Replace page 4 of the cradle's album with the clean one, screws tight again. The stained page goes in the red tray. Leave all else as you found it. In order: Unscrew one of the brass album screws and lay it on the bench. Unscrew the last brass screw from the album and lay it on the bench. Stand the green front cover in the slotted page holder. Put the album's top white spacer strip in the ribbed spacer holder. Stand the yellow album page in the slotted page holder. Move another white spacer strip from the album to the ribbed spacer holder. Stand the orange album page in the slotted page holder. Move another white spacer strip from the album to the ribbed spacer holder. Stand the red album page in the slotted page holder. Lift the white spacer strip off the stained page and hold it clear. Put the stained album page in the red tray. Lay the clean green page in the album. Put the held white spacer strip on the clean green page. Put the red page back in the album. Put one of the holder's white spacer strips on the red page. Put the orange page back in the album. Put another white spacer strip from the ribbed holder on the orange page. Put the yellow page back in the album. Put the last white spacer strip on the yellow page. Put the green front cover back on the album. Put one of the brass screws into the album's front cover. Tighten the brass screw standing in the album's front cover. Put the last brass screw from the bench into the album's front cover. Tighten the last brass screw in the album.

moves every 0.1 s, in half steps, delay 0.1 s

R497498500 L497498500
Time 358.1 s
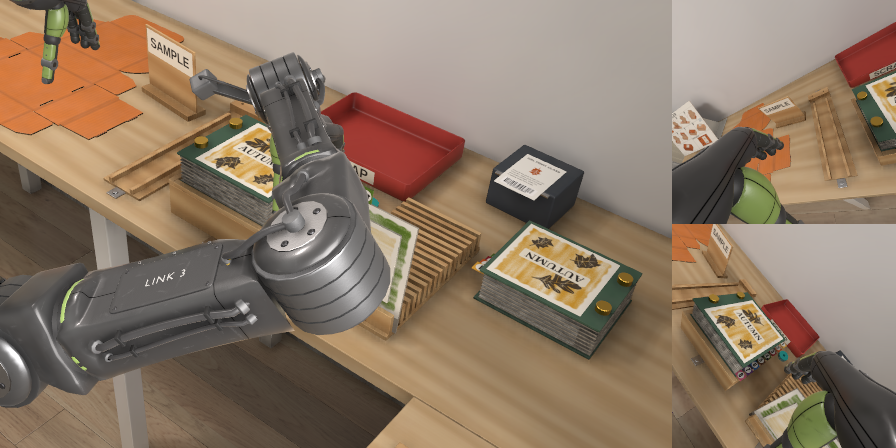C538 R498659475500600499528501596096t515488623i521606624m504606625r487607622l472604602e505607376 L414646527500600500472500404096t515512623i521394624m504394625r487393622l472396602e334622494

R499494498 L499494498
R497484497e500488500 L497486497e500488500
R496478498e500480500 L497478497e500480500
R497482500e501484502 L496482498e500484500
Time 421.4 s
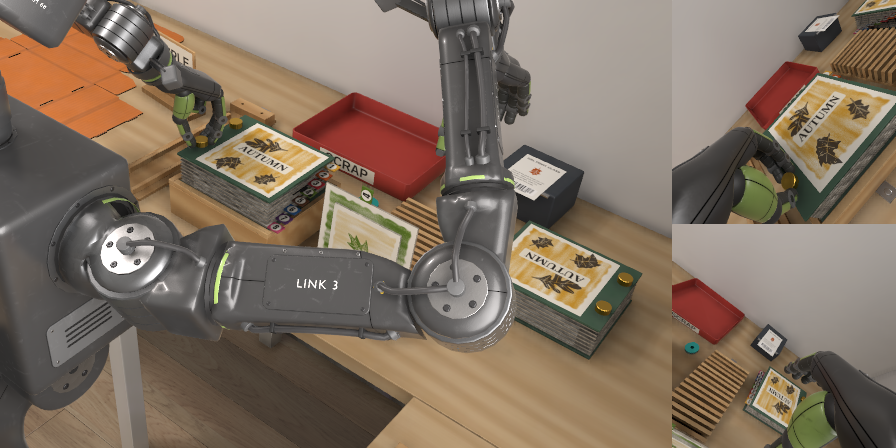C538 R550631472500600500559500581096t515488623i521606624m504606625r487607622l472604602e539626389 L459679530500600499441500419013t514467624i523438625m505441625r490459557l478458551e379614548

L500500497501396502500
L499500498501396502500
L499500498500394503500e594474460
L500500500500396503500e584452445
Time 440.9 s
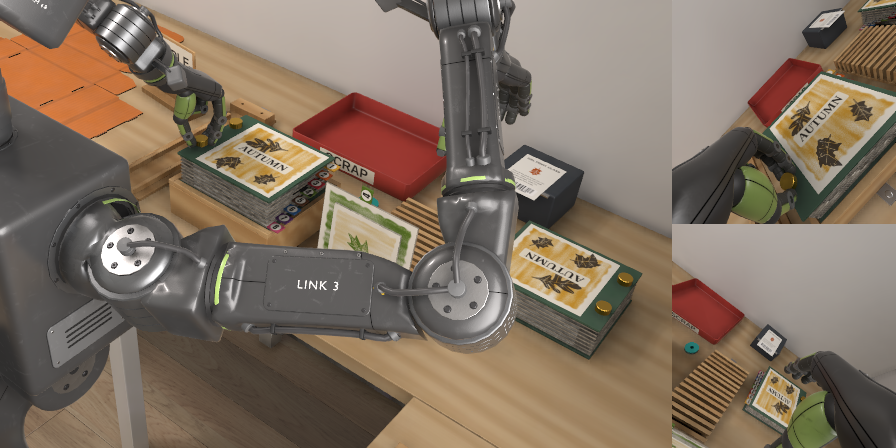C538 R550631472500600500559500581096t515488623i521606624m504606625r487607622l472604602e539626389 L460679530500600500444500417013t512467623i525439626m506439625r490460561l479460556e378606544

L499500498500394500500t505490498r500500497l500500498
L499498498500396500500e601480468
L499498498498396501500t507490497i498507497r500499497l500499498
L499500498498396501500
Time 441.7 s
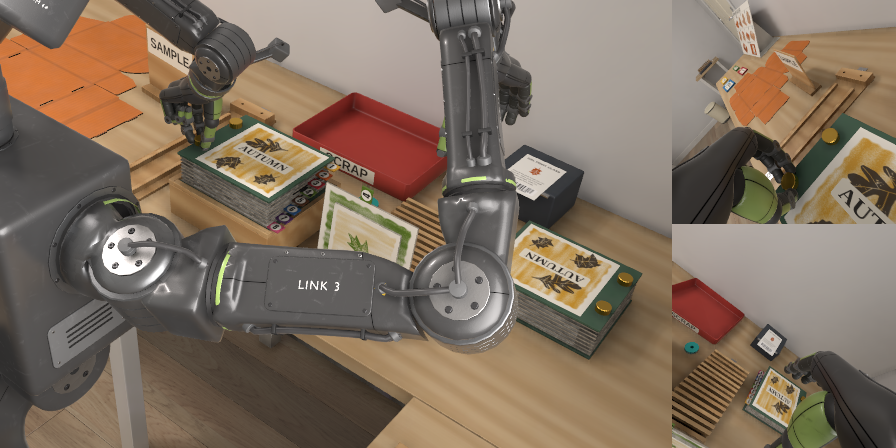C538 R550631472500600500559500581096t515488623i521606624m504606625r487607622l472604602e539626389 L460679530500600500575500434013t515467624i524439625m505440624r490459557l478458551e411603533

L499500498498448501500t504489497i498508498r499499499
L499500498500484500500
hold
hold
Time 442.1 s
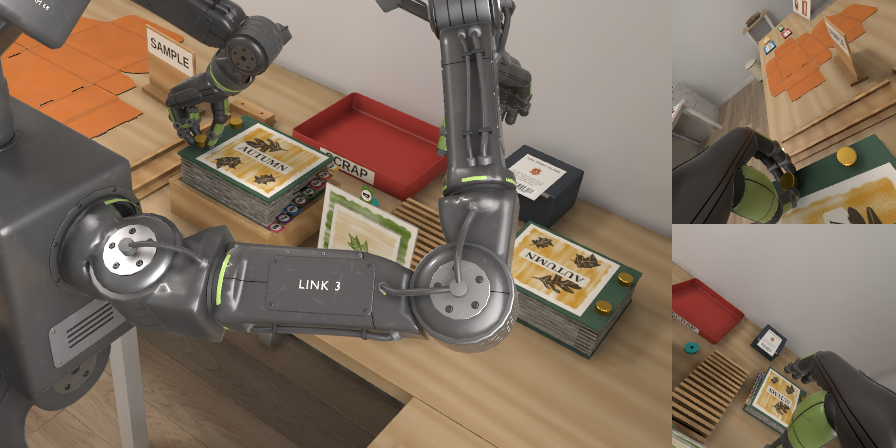C538 R550631472500600500559500581096t515488623i521606624m504606625r487607622l472604602e539626389 L460679531499600500588501453013t516467624i524439625m506439625r490458556l478458551e414604532

L497500497499502498500t502493498i499505498m500504499
L497500497499506498500t500498500i500501500m500501500
L497500500499514498500t500502500i500498500m500498500
L497500500499524498500t500504500i500496500m500496500
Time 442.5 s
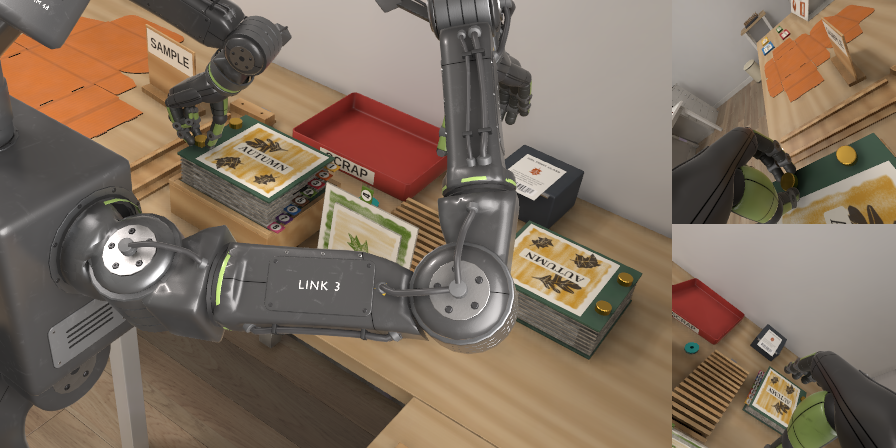C538 R550631472500600500559500581096t515488623i521606624m504606625r487607622l472604602e539626389 L460679530500600500586500449015t516468624i525438626m505439625r490458556l478458551e413604532

L497498500500542500500t500505500i500495500m500495500
L497498500500552500500
L497498500502536499500i500497500r500501502l500501502
L497498500502514499500i499499500m500498500r500501504l500501503
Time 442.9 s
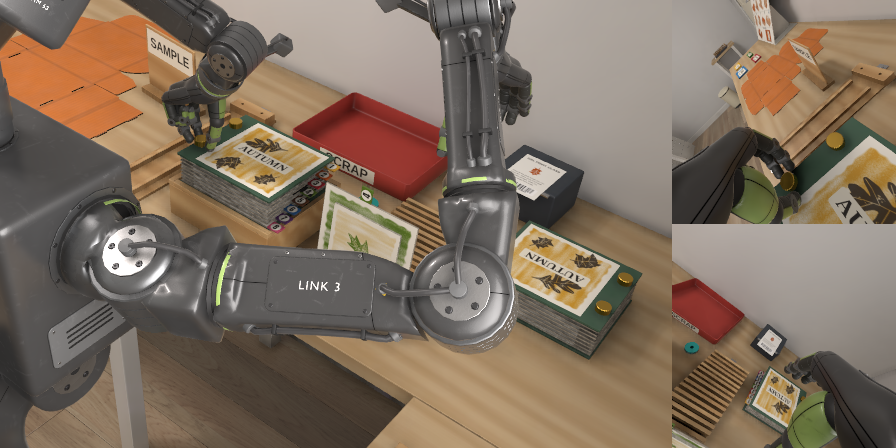C538 R550631472500600500559500581096t515488623i521606624m504606625r487607622l472604602e539626389 L460679530500600500567500426025t516473624i524433625m506434625r490459557l478459552e410602533

L497498500t499501500l501502506
Lm501499500r500501506l500501504
Ll500500503
Lr500501505l500500502
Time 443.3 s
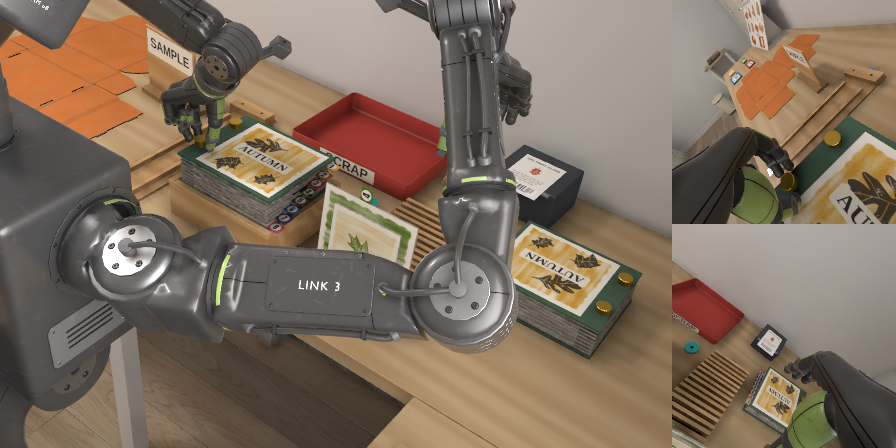C538 R550631472500600500559500581096t515488623i521606624m504606625r487607622l472604602e539626389 L460679530500600500567500426027t515474624i524433626m506433625r490460564l478460557e410602533

Lr500500502
L494498500r500500502
Ll501500501
hold
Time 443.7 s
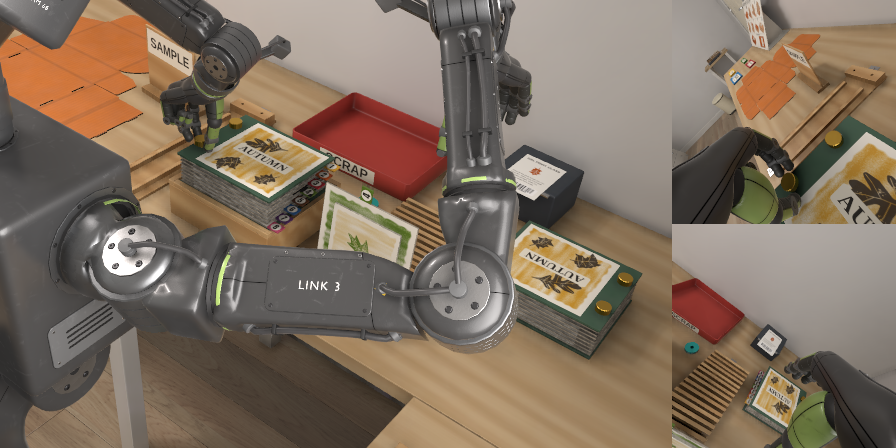C538 R550631472500600500559500581096t515488623i521606624m504606625r487607622l472604602e539626389 L460679530500600500567500426027t515474624i524433626m506433625r490460566l479460559e410602533

hold
Lt500496500i500506500m500504500l500501501
hold
Lt500496500i500506499m500504500
Lt500496500i500506499m500504500
Lt500501500i500501500m500504500
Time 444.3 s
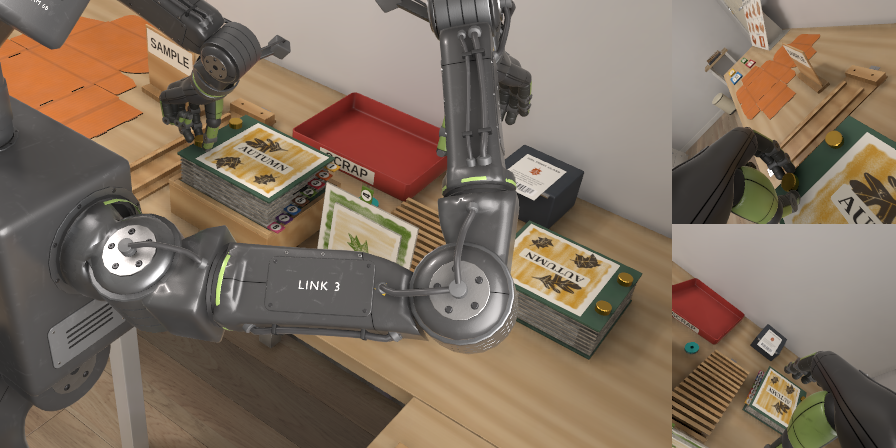C538 R550631472500600500559500581096t515488623i521606624m504606625r487607622l472604602e539626389 L460679530500600500567500426019t515470624i524438625m506437625r490460566l478461559e410602533

Lm500504500
Lm500504500
Lt500499500i500502500m499500500
Lt500494499i499504499m500502499r500500499
L499498498t501490498i499506498m500503498r500500497l501499497
Lt501492498i499505498
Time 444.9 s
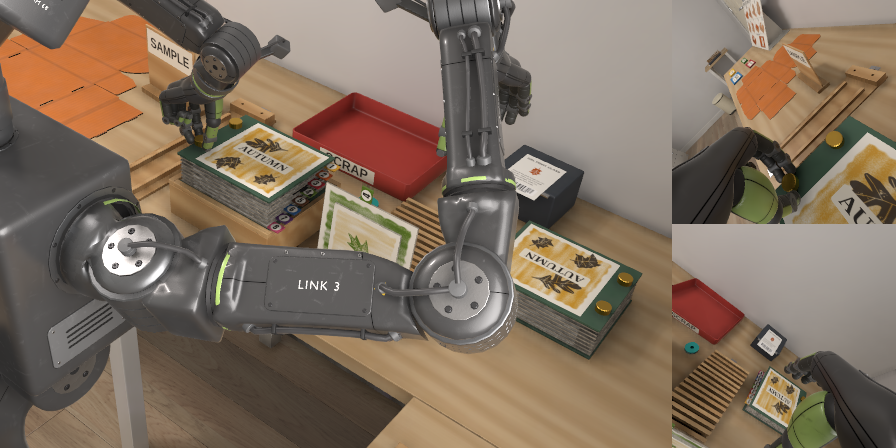C538 R550631472500600500559500581096t515488623i521606624m504606625r487607622l472604602e539626389 L460679530500600500567500426016t515470624i524438626m506440625r490460566l478461559e410602533

Lt501492498i499506498r500500497
Lr500500497l501499498
Ll501500498
Lr500500497l500500498
Lr500500497l500500498
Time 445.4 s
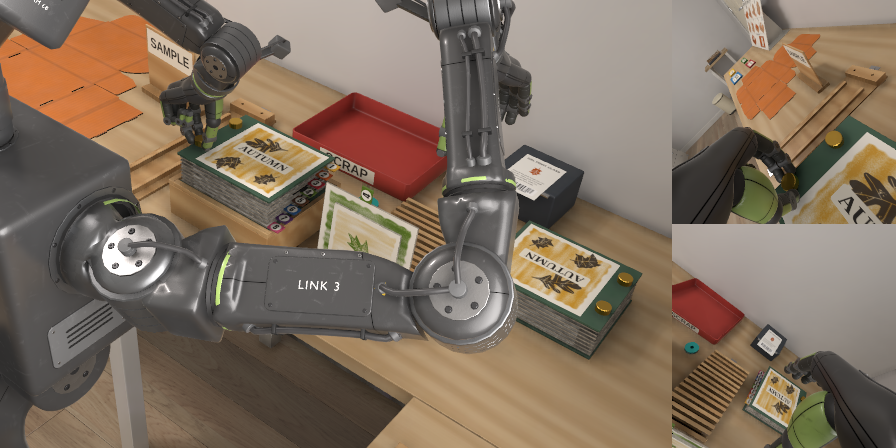C538 R550631472500600500559500581096t515488623i521606624m504606625r487607622l472604602e539626389 L460679530500600500567500426015t515469624i524439625m506440625r490460561l479460555e410602533

hold
Lr500499497l500499498
hold
hold
Lr500499499l500499499
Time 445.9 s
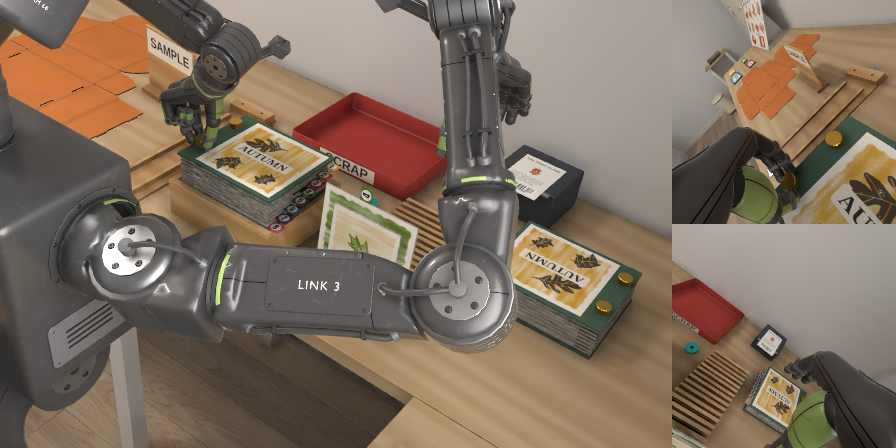C538 R550631472500600500559500581096t515488623i521606624m504606625r487607622l472604602e539626389 L460679530500600500567500426015t515469624i524439625m506440625r490459557l478458552e410602533

hold
L497494500
L497492500r500499499l500500499
hold
Lt501491497m499504498r500499499
Lt501490497i499506498
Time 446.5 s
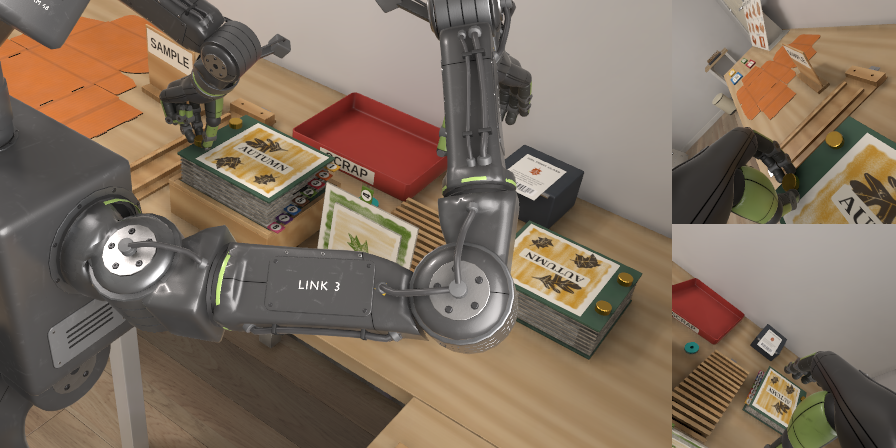C538 R550631472500600500559500581096t515488623i521606624m504606625r487607622l472604602e539626389 L460678530500600500567500426014t515469624i524439625m506441624r490458556l478458551e410602533

Lt501489497i499507498m500505498r499499500
hold
L497498500499502498500t500495499i499504499m500502499
L497500500499504498500t500500499i499500500m499500500r501500500
L497502500500514500500t500502500i500498500m499498500
L497502500500528500500t500504500i500495500m500495500
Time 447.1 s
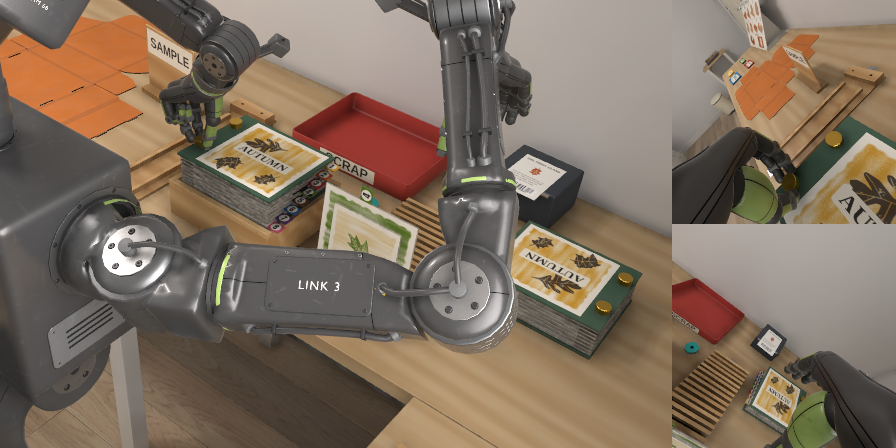C538 R550631472500600500559500581096t515488623i521606624m504606625r487607622l472604602e539626389 L460678530500600500563500423016t515470624i524438626m505440624r490457556l478458551e409602533

L496500498500552500500t500504500m500495500
L496500498500580500500e456486513
L496498501500598500500t500501500i500497500m500496500r500503503l501501504
L496498501500604500500i500498500m501497501r500503504l500501503e421496527
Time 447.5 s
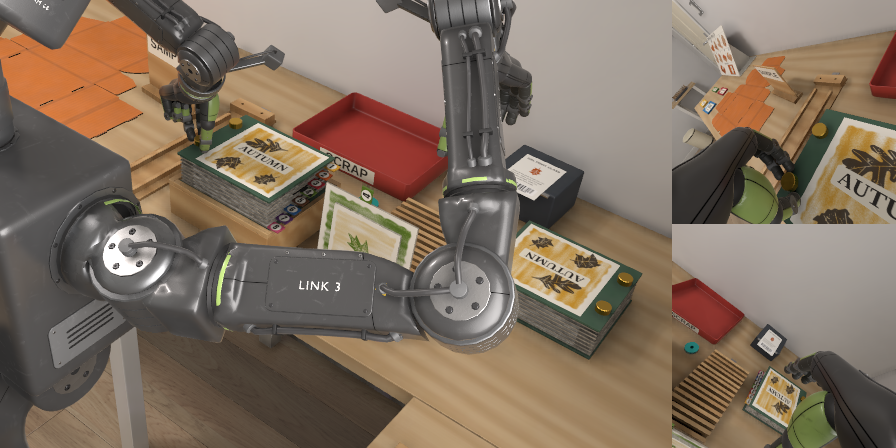C538 R550631472500600500559500581096t515488623i521606624m504606625r487607622l472604602e539626389 L460679530500600500524500403024t515474624i524434626m505436624r491457556l478458551e400600536

L497498500500606500500
L496500498500606500500r499500505l501502503e402518533
L497498500500606497500l501502503
L496498501500606497500t500501501l501501503e396536525
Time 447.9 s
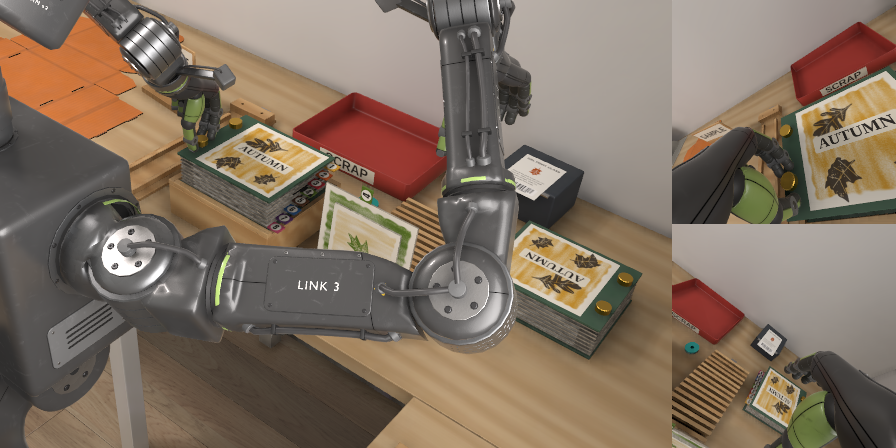C538 R550631472500600500559500581096t515488623i521606624m504606625r487607622l472604602e539626389 L459679530499600500449499414027t515474624i524432626m506433625r490460562l478460555e379604543

L496500501500598500500r500500502
L498498501500586500500r500500502l500500502e437520506
L500498503499578498500m500499500r500500502
L500498503500552497500l500500502
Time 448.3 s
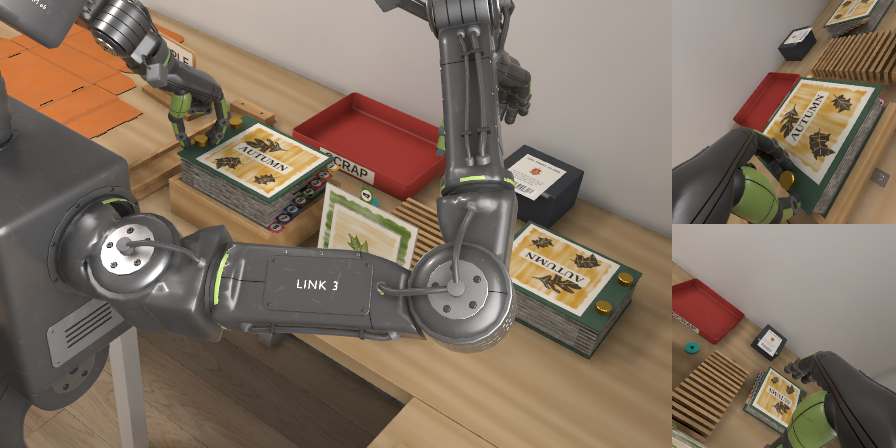C538 R550631472500600500559500581096t515488623i521606624m504606625r487607622l472604602e539626389 L459679531499600500404499473028t515475625i524432626m506433625r490460565l479461558e365609545

L498498501500524497500r500500501
hold
hold
L497498500500498500500t500496500i500503500m500503500
